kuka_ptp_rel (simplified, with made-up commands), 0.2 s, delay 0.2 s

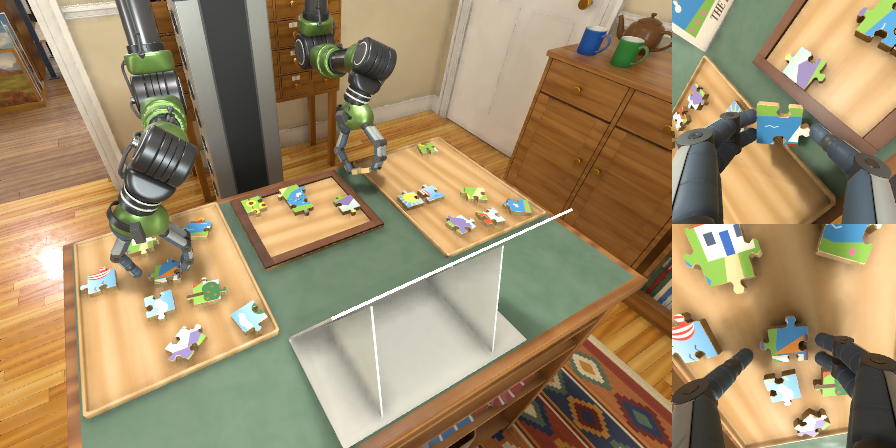R joints 6 9 95 -41 -103 -96, 492 -338 40, 1 1 -100, 19 98 1, 68, tips 0 -43 145, 12 42 147, -12 42 146. L joints -3 -14 124 27 -109 37, 421 147 72, 55 -8 -83, -72 -55 -42, 55, tips 0 36 145, 12 -36 147, -12 -36 147. Torso joints 638. Base. Camera 1061 -284 585, -64 36 -68, 48 88 2

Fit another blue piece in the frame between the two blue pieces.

R: PTP_REL {A1 0.01, A2 -0.03, A3 0.06, A4 0.00, A5 -0.01, A6 -0.01}
R: GRIP(68.1)
L: PTP_REL {A1 -2.81, A2 2.97, A3 -3.71, A4 3.00, A5 4.35, A6 19.38}
L: GRIP(40.4)
